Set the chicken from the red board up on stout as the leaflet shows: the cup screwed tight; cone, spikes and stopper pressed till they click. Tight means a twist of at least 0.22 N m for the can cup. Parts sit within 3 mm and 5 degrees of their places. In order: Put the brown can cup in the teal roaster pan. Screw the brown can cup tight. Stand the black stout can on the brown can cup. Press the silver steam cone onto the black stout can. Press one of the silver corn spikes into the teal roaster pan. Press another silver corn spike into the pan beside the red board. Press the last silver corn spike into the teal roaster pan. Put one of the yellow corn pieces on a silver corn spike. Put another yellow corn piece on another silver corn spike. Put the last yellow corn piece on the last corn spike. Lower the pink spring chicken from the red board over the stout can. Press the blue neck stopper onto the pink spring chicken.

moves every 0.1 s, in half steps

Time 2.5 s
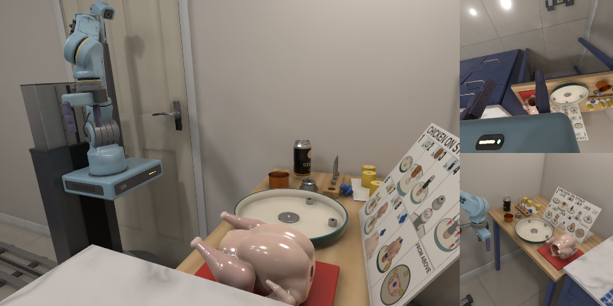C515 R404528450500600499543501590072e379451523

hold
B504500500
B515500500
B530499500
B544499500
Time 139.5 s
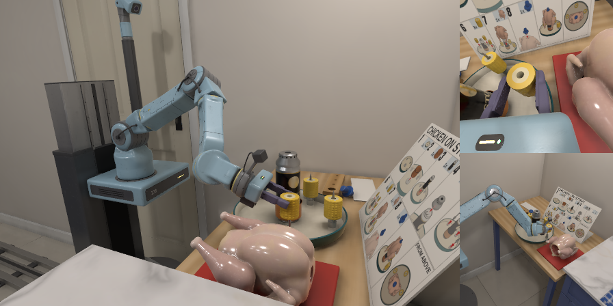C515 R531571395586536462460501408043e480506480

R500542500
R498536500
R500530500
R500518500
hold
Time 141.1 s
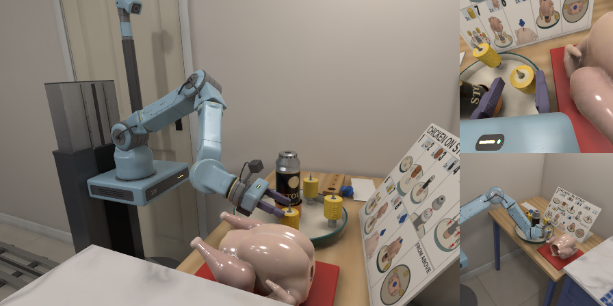C515 R527574395585537463460500408056e479506479

R456448493509496524497
R456474483515494538500e480470499
R455494475519492547494e488494488
R453498471521492551500e502518482
R449498471523492553500e513542478
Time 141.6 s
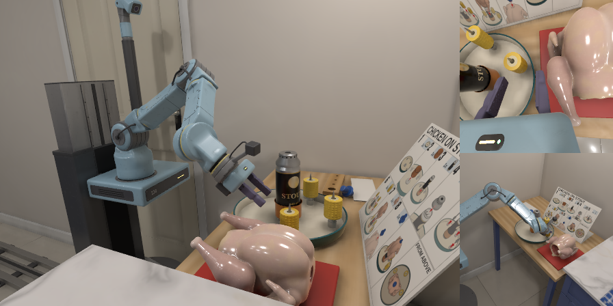C515 R515566390568569475466500406050e475501478

R445498469522490559500e513560466
R441500468524490561500e495560446
R447498473521492553497e480546441
R457498479515494540500
R470498487511496528500
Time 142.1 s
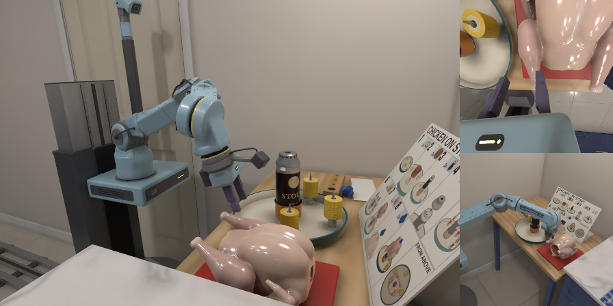C515 R500566382528596496472504404047e473514465

R484500492506498514500
R494500496502498506500
hold
hold
hold
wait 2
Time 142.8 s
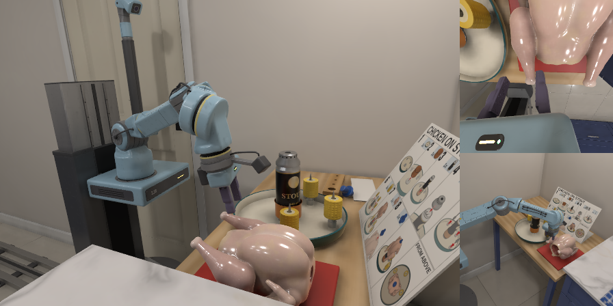C515 R498565381521598499473504404047e471516462

R496510504504500510500
R492520506506500518496
R492532508507500524500
R490540510507500526494
R494554508504500516500
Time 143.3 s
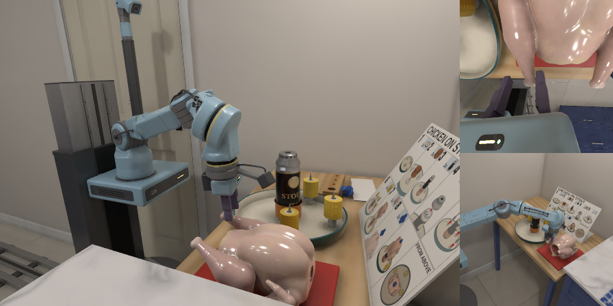C515 R496572383504600503473504404038e472522460

R500562504502500506497
R502556504
R500540502500500500491
R504520502
R508506500
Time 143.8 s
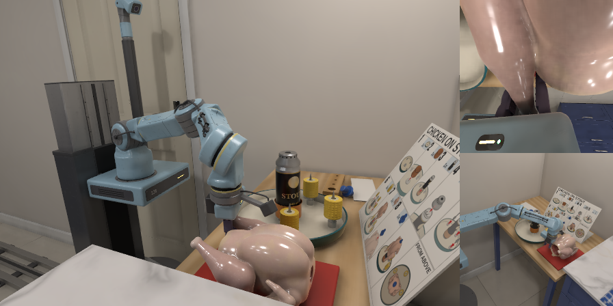C515 R497584384501600504472504404026e474528460

hold
R502500500
R502500500500500500473
hold
hold
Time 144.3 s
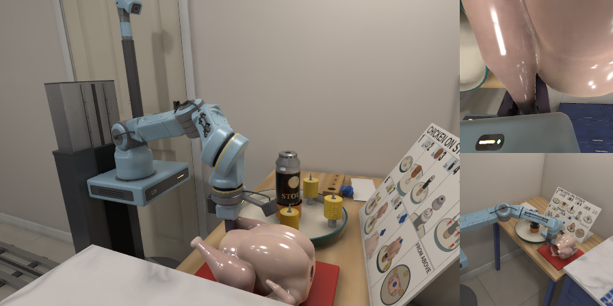C515 R497584384502600504472504404023e474528460

hold
hold
hold
R502488498498500494500
R504476498496500486500
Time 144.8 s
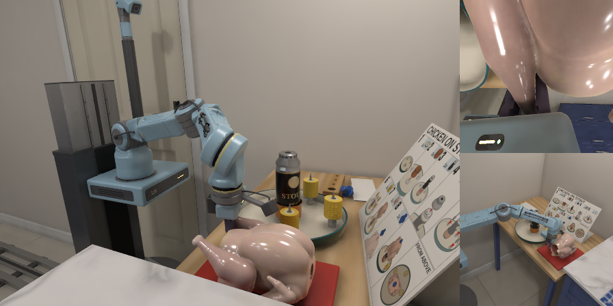C515 R497584384503600504472505404021e474528460

R508452502493500478500
R512434506489498470500
R520414509481500461500e511422550
R522400515473502459500
R527394523471502457500
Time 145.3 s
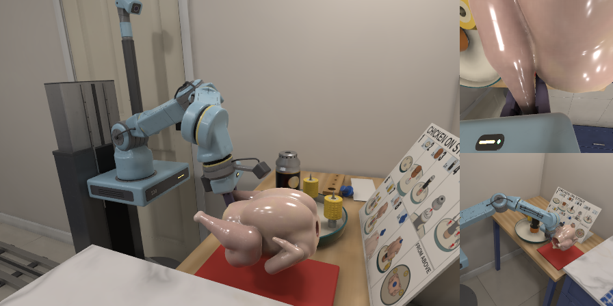C515 R501568386528596495472503404020e476512470

R529396529471502457500
R533408537473502457500
R543420547473502459500e504434582
R547436551473502457500e506448582
R547452553473502457500
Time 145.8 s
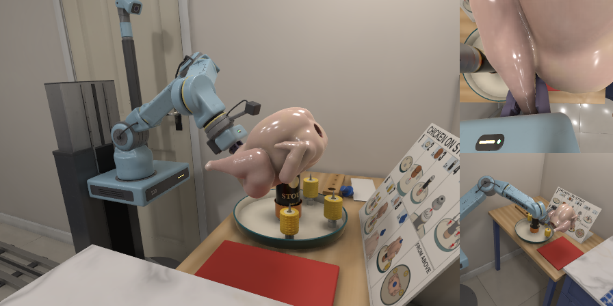C515 R512546397561575474469493405020e476492491

R545466557473500459500
R552474565473500459500
R558480574475500459500e518492574
R560484576475500459500
R560486576475500459500
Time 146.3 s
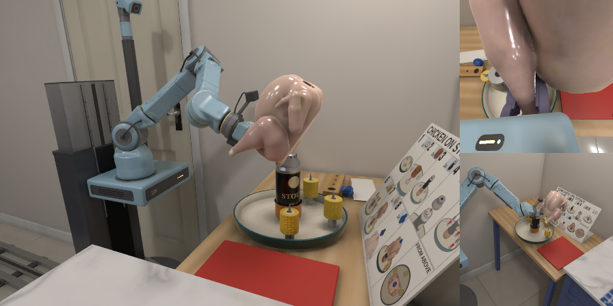C515 R526541415582541461464485408020e480487510

R556486571475502459500
R546488561475502459500e538548563
R539488553475500461500e539556553
R537492549479500467500e533554547
R537498547485500476505e525546543
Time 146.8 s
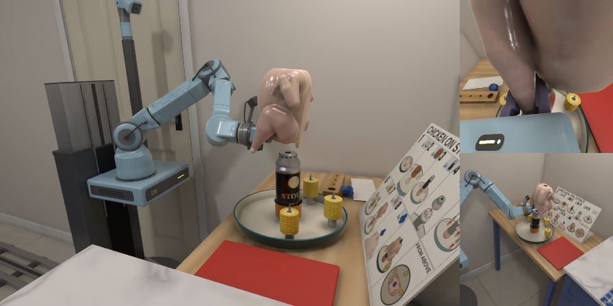C515 R539540432589502454455481413020e489499527

R529508539486498484500
R521512531488498488500
R512510518490500490500
R506504508492500496500
R502498500492500500500
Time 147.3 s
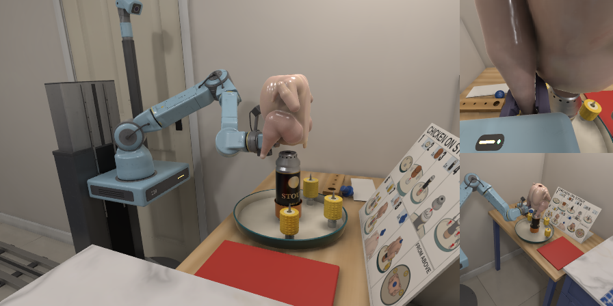C515 R544543439589490455454481413021e492507532

R500496500
hold
hold
hold
hold
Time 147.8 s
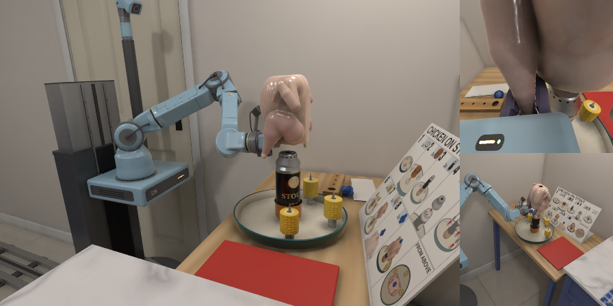C515 R544544439589489455454480414021e493507532

hold
R498508502
R496524502
R496542502
R496554502494500502500e522556501
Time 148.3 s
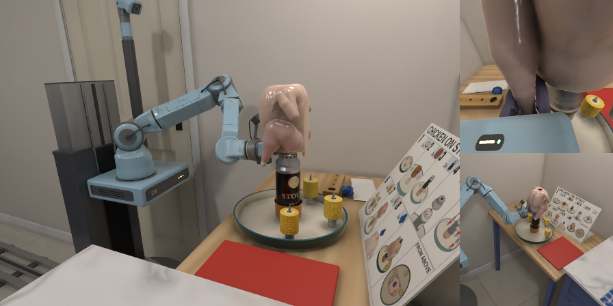C515 R543551439588489455453480414021e495512532

R498562502e522562499
R500564500e518558492
R498562498e516556492
R498560500e514554494
R500550502e508532488
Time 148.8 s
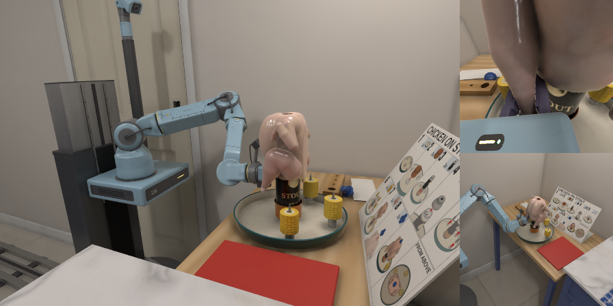C515 R543569439588489455453479414021e499528530

R500534502e502510482
R498518500498500502500e499494478
R500508500e498492486
R500500502
hold
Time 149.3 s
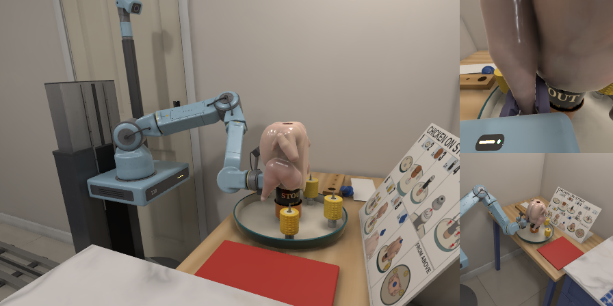C515 R543574440589490455454479414021e500528526

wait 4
R498492500
hold
hold
hold
R500504502e500502496
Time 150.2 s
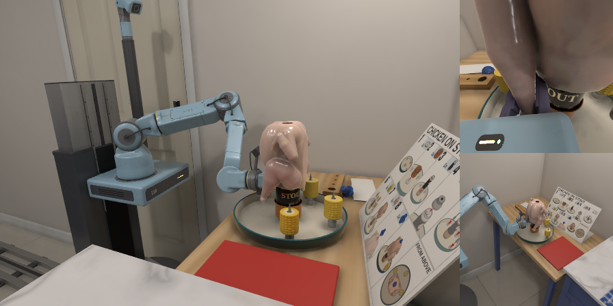C515 R543574440589490455454479414021e499527526

R500512502e498496486
R502514502498502502500
R502508500
R500504502e498494488
R498504500e498492486
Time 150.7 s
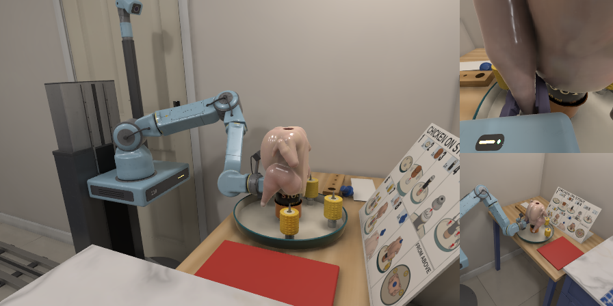C515 R543578440588491454453480414021e499526523

R498500500e498492488
R500500502e496488486
R500498500498500502500e498494494
hold
hold
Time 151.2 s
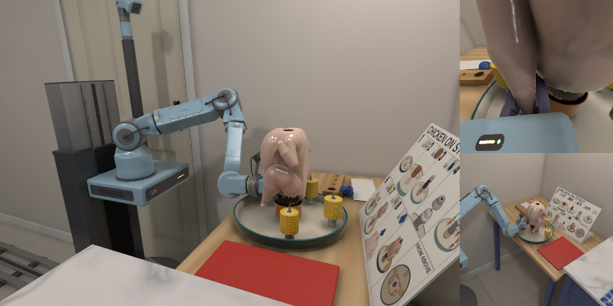C515 R543578440588491454453480414021e499524520

hold
R498502502502500500509
hold
hold
R500502502500500502510
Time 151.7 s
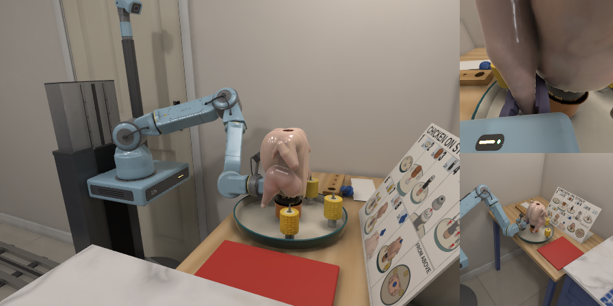C515 R543578440588491454453480414021e499524520

R500502502502500502508
R500502502502500502506
R500504500504500502500
R502504500506500504506
R502506500506500508500
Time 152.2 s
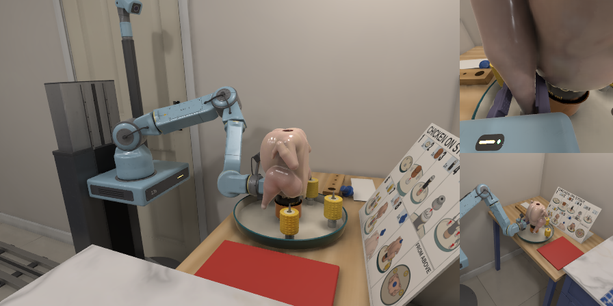C515 R543579439589495454454482413036e498522519

R500504500506500508500
R498504500504500508500
R496502502504500506500
R488500506504500506500
R478500511504500508500
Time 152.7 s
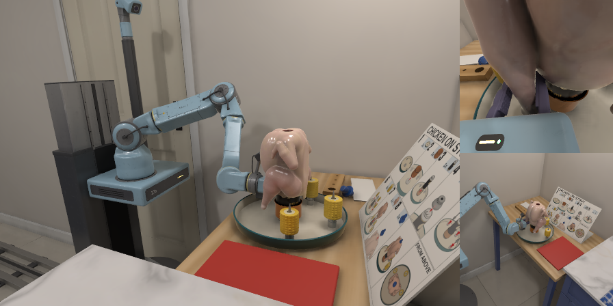C515 R542580440589502454455482412036e497518518

R466496517506500510500
R459494521508500514500
R457490523508500514500
R457488521508500514500
R466490517506500512500e486468514
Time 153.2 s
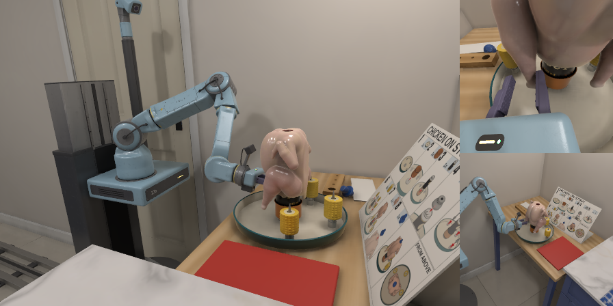C515 R532578445588516455458483411036e493508521

R474492511504500508500
R486498510502500506500
R492496504502502504500
R498498502
R500500500500500500500
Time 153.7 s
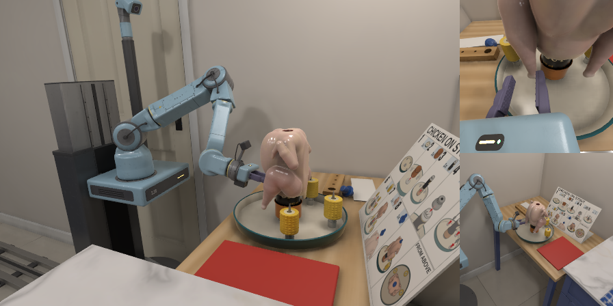C515 R528577448587522455458483411036e491504523

hold
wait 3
R500502498
hold
hold
hold
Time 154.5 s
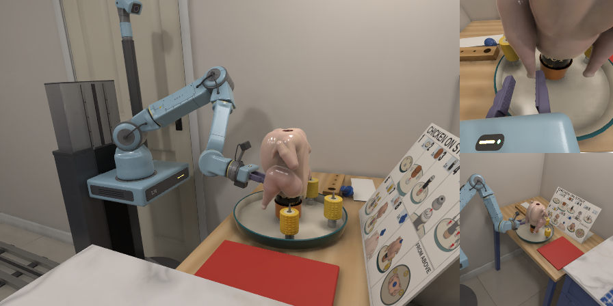C515 R528577447587522455458482411036e491504523

R512486510502500500500
R525474527504500502500
R543474555508498504500
R558484582512498506500
R569494598514498506500e474466565
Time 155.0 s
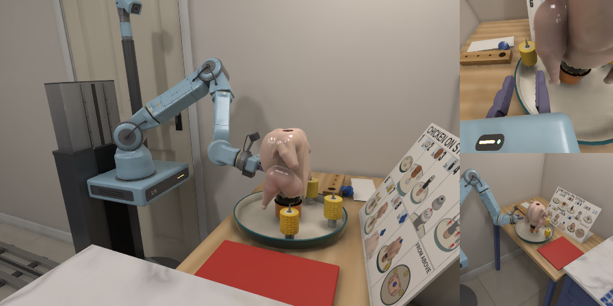C515 R537572459586526457459486410036e486495531

R577500598514496508500e480478560
R594502566516496508500
R609504527518498508500
R613506479516498508500
R605508445514496508500
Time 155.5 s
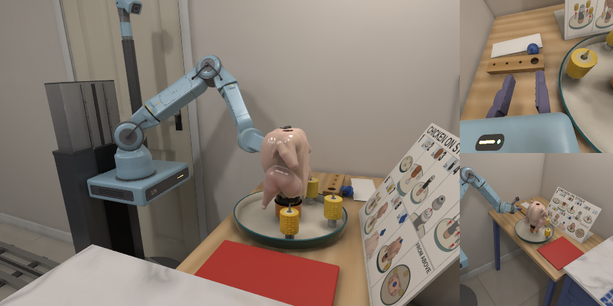C515 R563573471585539464463497407036e485494534

R598518429514496508500
R588530434514496506500
R561538458510498504500
R535540477506498502500
R518530492504498502500
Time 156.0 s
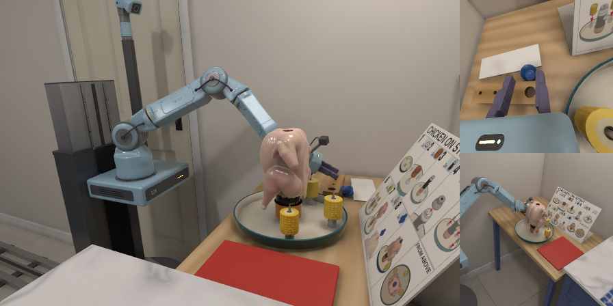C515 R584580458584546470465504407036e491506512

R506518496
hold
hold
hold
hold
R502500500
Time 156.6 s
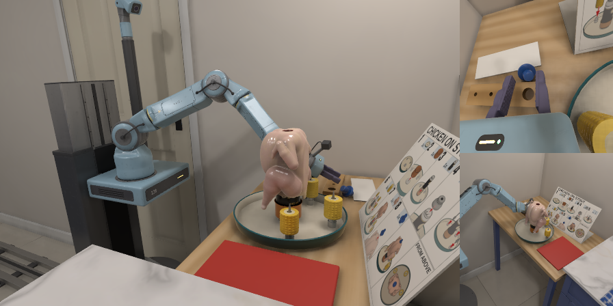C515 R584582458583547471465505406036e492507511

hold
hold
hold
R508510500500500498500
R516520500500500496500
R518528502500502496500
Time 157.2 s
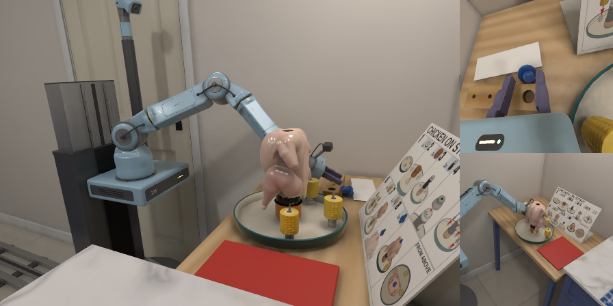C515 R586584458584546471465505407036e493510511

R518530502500502496500
R512528502500500496500
R506524500
R504512502
R504504506
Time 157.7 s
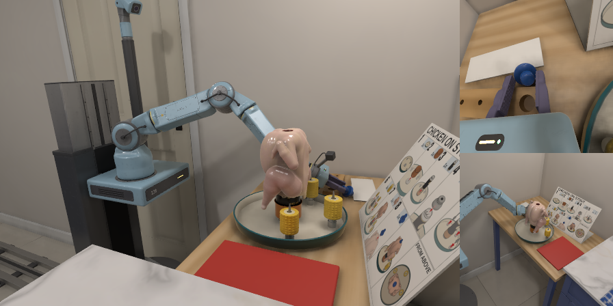C515 R589591458585544470464506407036e496518512

R504502512
R506502516500500500497
R508500516
R508500514500500500496
R508502510
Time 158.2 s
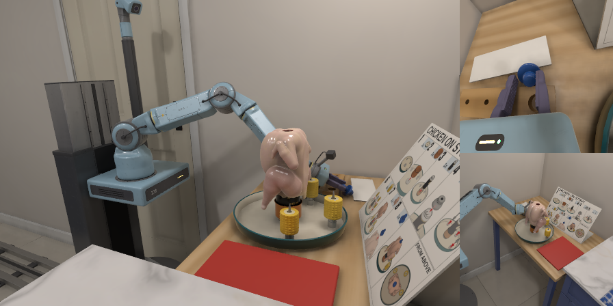C515 R591591462585544470464506407030e496518515

R506502508
hold
hold
R500500500500500500496
R502500502
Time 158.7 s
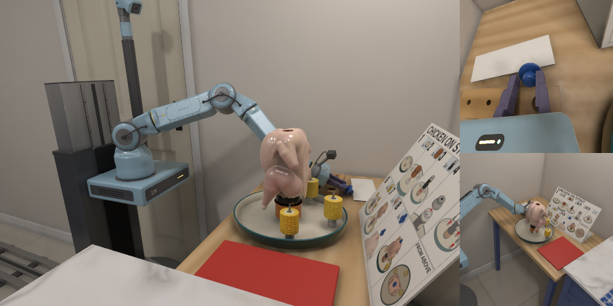C515 R592591463585544470464506407026e497519516

R502500502500500500474
hold
hold
hold
hold
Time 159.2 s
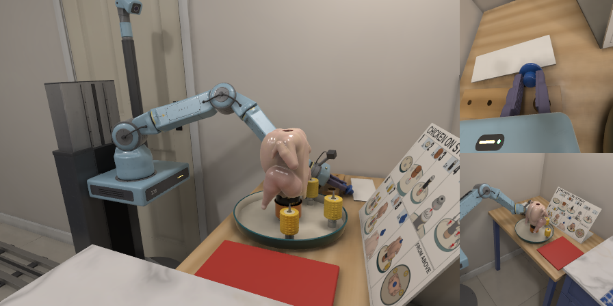C515 R592591463585544471464506407020e497519516

hold
R498476500e496484506
R496450502e488462510
R492416502502500502500e474432501
R486396498504502506500
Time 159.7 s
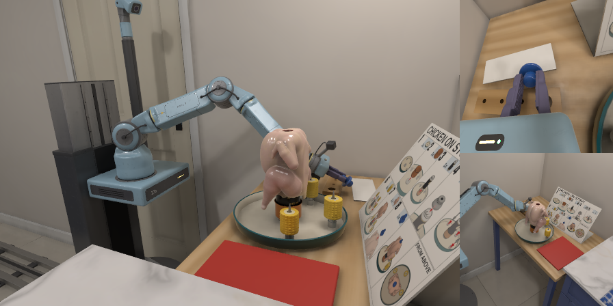C515 R591581464585544471464506407020e494511517

R482390492504502512500
R480396491506500516500
R480408489506500516500
R484426492504500512500
R490442494504500508500e454470433
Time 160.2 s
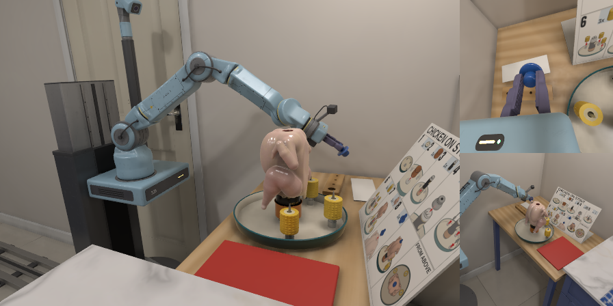C515 R586555462578555472463505407020e479489502

R490446494504502508500e456480431
R488442492504502510500e460484437
R484430492504500512500e460484441
R476420491506500514500
R464414483506500516500
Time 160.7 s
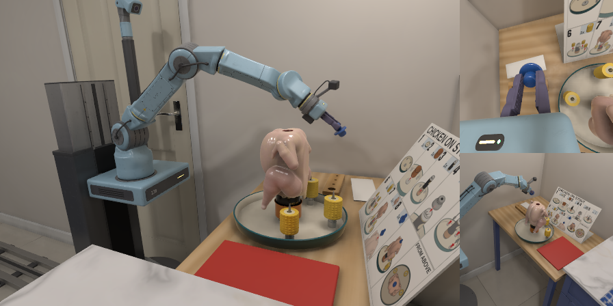C515 R581537459572564472461504408020e467484486

R445418471507502520500
R419428454507502524500e439480450
R399456443507502524500e426488432
R390482433507502522500e420488434
R390496435507502520500e421490442
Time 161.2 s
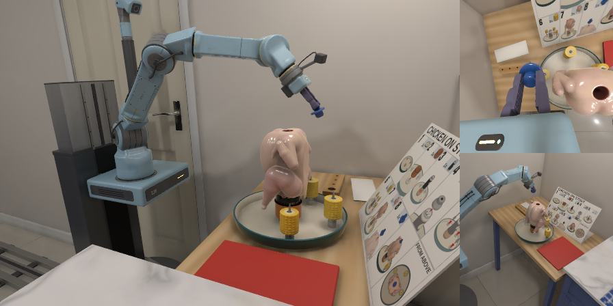C515 R559522446557578476459502409020e449479472

R397500443506502518500e429492454
R421504454506502514500e447498465
R445506469504500512500e463504471
R470506483e480506481
R486504492502502504500
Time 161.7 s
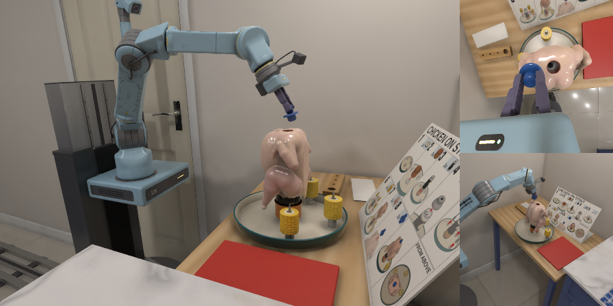C515 R539522435547585478458500409020e436479462

R496502498
R500502498500500500500
hold
hold
hold
R498502494504500506500
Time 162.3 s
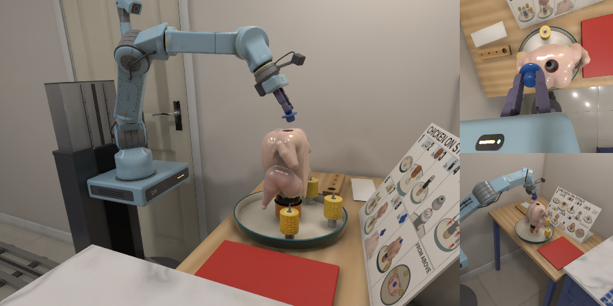C515 R539522435547586478458500409020e436479462

R496504486506500514500e520522487
R497506478509500522500e537540481
R495506474511500526500e550550483
R495508472513500528500e560556490
R493508472513500528500e566554500
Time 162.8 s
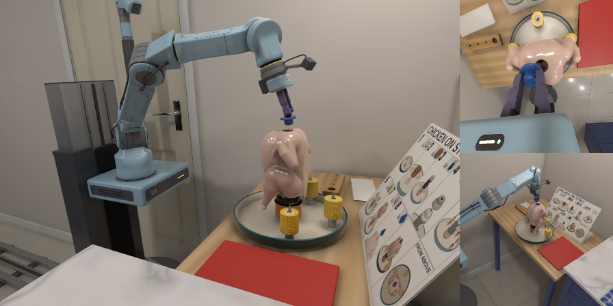C515 R537523429528595487457500410020e447490458

R495510480509500520500e552544501
R496512488504500512500e532532497
R496516494502500506500
R500518500
R500522500e494512486
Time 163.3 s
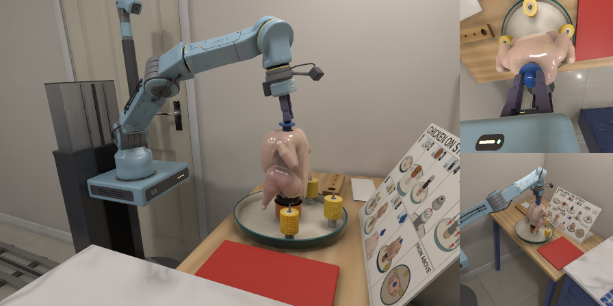C515 R536527426518598492457500410020e454497458

R500518500e494514486
R500512500e496508492
Re498502498
R500500502
hold
R500502502
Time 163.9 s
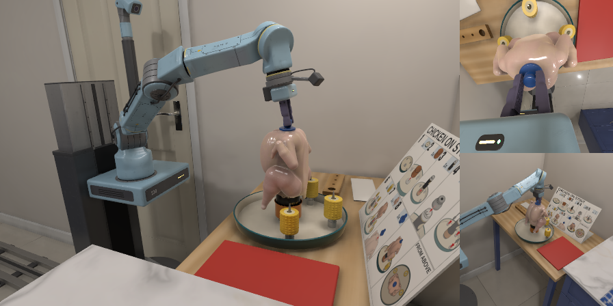C515 R537530426518598492457500410020e453499456

R500508502
R500512500e496510490
R500518500e496514486
R500522502e496516486
R500528502
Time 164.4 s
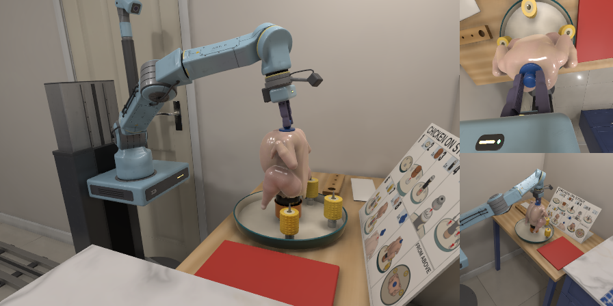C515 R536530426519598491457500410020e452500454

R502534500
R502538500
R504542500
R504542498
hold
hold
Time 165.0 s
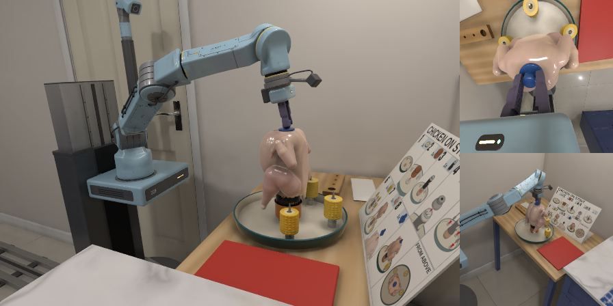C515 R536531426520598492457501410020e451500453

hold
R504520494
R504500494
R502494498
R500492500498500502500
R500490500
